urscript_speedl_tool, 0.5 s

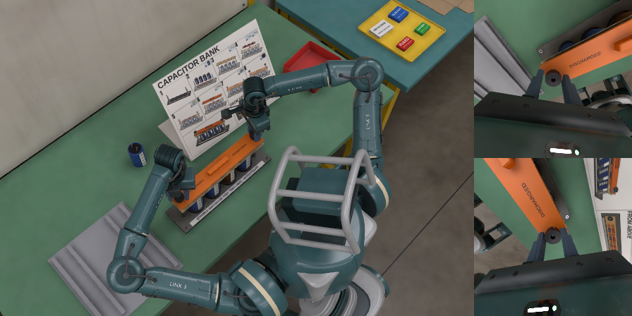R 35 1252 856, 1 100 0, -47 1 88, 30. L -188 1253 640, 0 100 -1, 100 1 7, 37. Base. Camera 1394, -1 85 52, 100 1 0

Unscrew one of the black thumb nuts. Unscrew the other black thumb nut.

speedl(in_tool([0.000, 0.000, -0.001, 0.01, 0.00, 0.06]), a=5) # right
rq_move(255) # right
speedl(in_tool([0.000, 0.000, 0.000, 0.00, 0.00, 0.05]), a=5) # left
rq_move(255) # left
set_base([0.000, 0.000, 0.000])
